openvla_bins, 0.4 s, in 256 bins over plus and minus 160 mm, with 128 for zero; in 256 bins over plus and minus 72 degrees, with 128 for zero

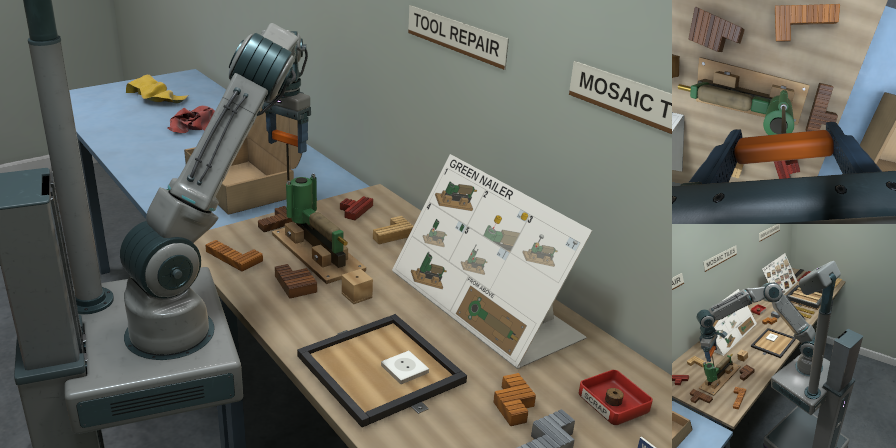R -114 -190 1846, 0 89 47, -77 -30 56, 83. Base. Camera 980, 0 -88 -48

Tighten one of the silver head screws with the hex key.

128 134 132 128 124 126 170 128 128 128
